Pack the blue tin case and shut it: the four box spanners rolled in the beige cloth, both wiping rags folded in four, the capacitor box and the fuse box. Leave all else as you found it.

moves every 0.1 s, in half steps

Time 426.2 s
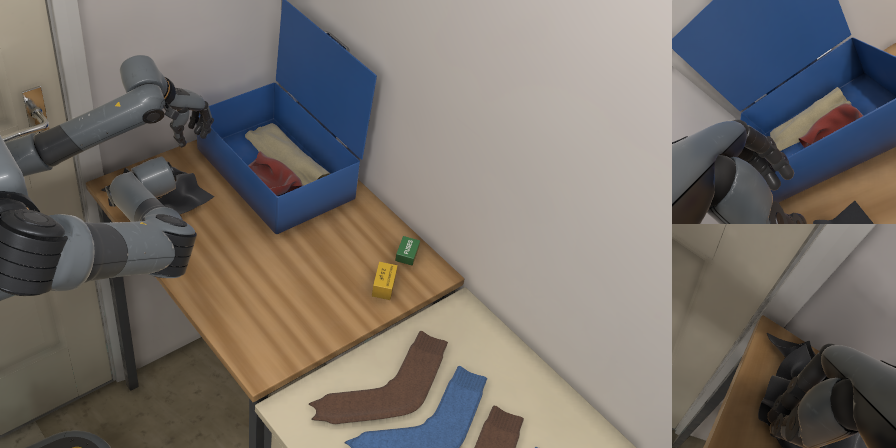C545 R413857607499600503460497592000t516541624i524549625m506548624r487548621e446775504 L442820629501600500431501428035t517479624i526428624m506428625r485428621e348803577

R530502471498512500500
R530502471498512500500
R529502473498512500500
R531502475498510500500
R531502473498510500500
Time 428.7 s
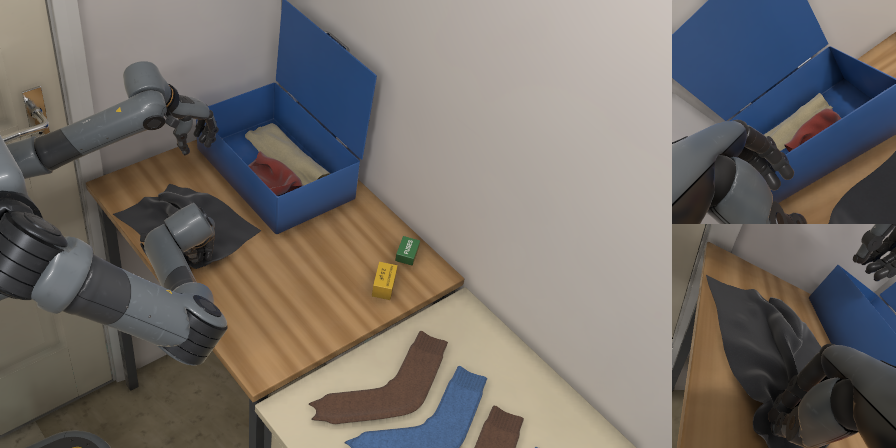C545 R446857575501600500502500600000t516543623i524550625m506548624r487548621e461782467 L445820623500600500425500434035t517479624i526428624m506428625r485428621e348804576

R535504462500514500500 L509502483500504500500
R533502461500514500500 L507502485500504500500
R533502461500514500500e505498462 L507502485500506500500
R533504461500514500500 L507502485500506500500
R531504461500514502500 L509502485498506500500
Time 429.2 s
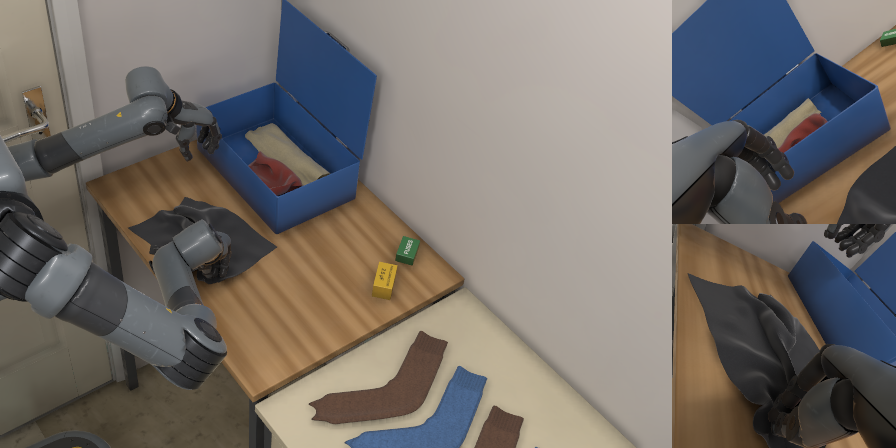C545 R455858565500600500515500599000t516543623i524550625m506547624r487548621e462782456 L447821619500600500422500438035t517479624i526428624m506428625r485428621e348804575

R532502459500514500500 L509502485498506500500
R532502459500514500500 L509502483500506500500
R534502459500512500500 L507502483500506500500
R534504459500512500500 L507504483500506500500
R531504461500514500500 L509504485500506500500
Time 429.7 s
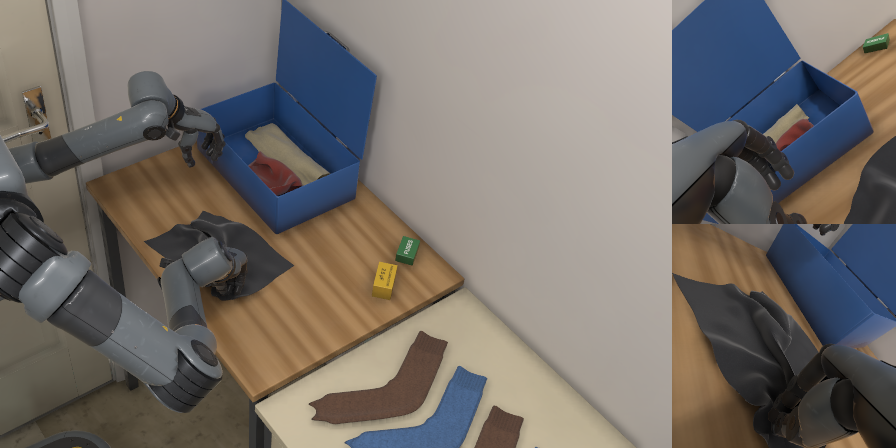C545 R464858554500600501527499596000t516543623i524550625m506547624r487548621e461782446 L449822614500600500418500442035t517479624i526428624m506428625r485428621e349804574

R531502461500514500500 L509502485500506500500
R532502459500514500500 L509502485500506500500
R532502459500512500500e501488470 L507502485500504500500
R526504466500510502500 L506500487500504500500
R521502475500508500500 L506500489
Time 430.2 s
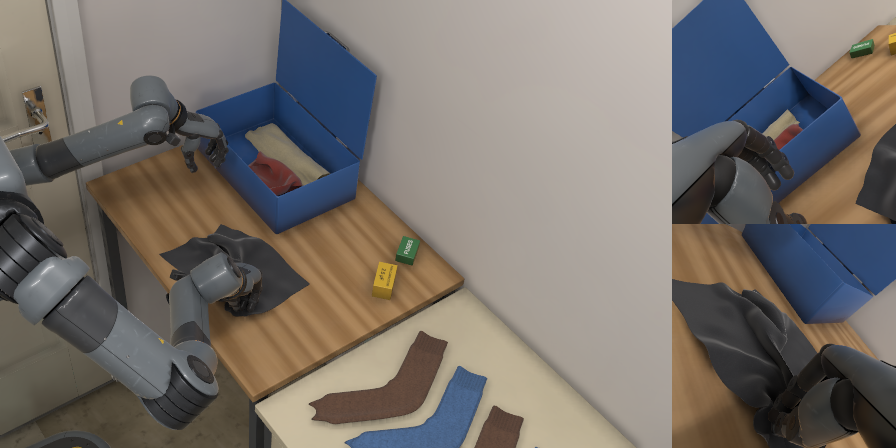C545 R471858545500600501537499593000t516543623i524550625m506547624r487548621e460780437 L451822610500600500416500446035t517479624i526428624m506428625r485428621e349804573

R511502486498506500500 L503500494500502500500
hold
hold
hold
R503498496t505527487i499484493m500492496
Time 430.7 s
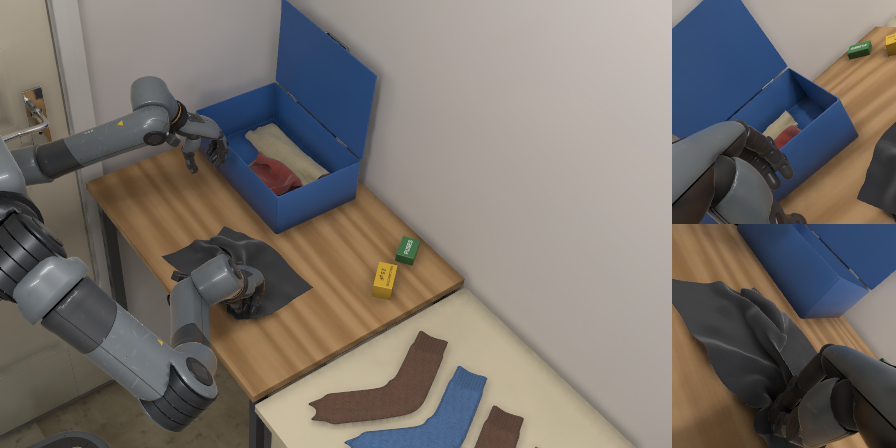C545 R472858543500600500539500592000t516543623i524550625m506548624r487548621e460779436 L451822610500600500415500447035t517479624i526428624m506428625r485428621e349804573

R505494495t503516493i499492497m500501499r499507501
R505486497t501490500i501513502m500519503r498520502
R502478498t501475501i502524500m500529502r497530502
R502476498t501478501m500521501r498521499 L500500500
R502478498t500480500m500510498
